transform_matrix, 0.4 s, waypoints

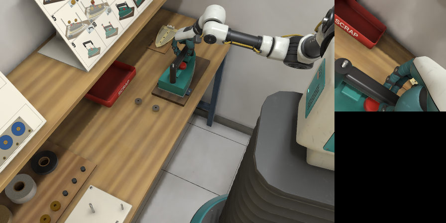R 458 -431 148, 0 0 -100, 99 -16 0, 19, tips 15 29 124, 23 63 125, 6 63 125, -10 40 61, -21 40 55. Base. Camera 242 524 1035, 17 -59 -79, -96 -29 1
matrix: 0.162 0.987 -0.004 0.458 0.987 -0.162 -0.002 -0.431 -0.002 -0.003 -1.000 0.148; gripper: 0.019; thumb: 0.015 0.029 0.124; index: 0.023 0.063 0.125; middle: 0.006 0.063 0.125; ring: -0.010 0.040 0.061; little: -0.021 0.040 0.055
base: 0.000 0.000 0.000

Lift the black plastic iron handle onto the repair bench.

matrix: 0.161 0.987 -0.003 0.459 0.987 -0.161 -0.003 -0.431 -0.003 -0.002 -1.000 0.181; gripper: 0.004; thumb: 0.017 0.049 0.117; index: 0.022 0.051 0.122; middle: 0.006 0.053 0.121; ring: -0.010 0.041 0.057; little: -0.021 0.041 0.052
